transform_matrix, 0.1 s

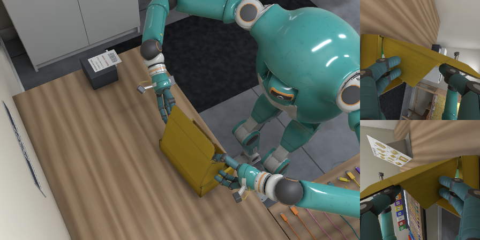R 540 -111 174, 27 84 -47, -8 -47 -88, 65, tips 0 -42 145, 12 40 147, -12 41 147. L 540 116 177, 25 -85 -46, 8 -45 89, 66, tips 0 42 146, 12 -41 146, -12 -41 147. Base. Camera 948 420 1199, -35 -42 -84, -79 62 2
right matrix: 0.959 -0.083 0.271 0.540 -0.277 -0.469 0.838 -0.111 0.058 -0.879 -0.473 0.174; gripper: 0.065; thumb: 0.000 -0.042 0.145; index: 0.012 0.040 0.147; middle: -0.012 0.041 0.147
left matrix: 0.964 0.081 0.252 0.540 0.260 -0.455 -0.852 0.116 0.046 0.887 -0.460 0.177; gripper: 0.066; thumb: 0.000 0.042 0.146; index: 0.012 -0.041 0.146; middle: -0.012 -0.041 0.147
base: 0.000 0.000 0.000

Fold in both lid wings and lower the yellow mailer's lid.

right matrix: 0.960 -0.112 0.257 0.539 -0.279 -0.295 0.914 -0.108 -0.027 -0.949 -0.314 0.179; thumb: 0.000 -0.041 0.145; index: 0.012 0.040 0.146
left matrix: 0.966 0.107 0.234 0.540 0.256 -0.280 -0.925 0.114 -0.034 0.954 -0.298 0.183; gripper: 0.065; index: 0.012 -0.040 0.146; middle: -0.012 -0.040 0.147
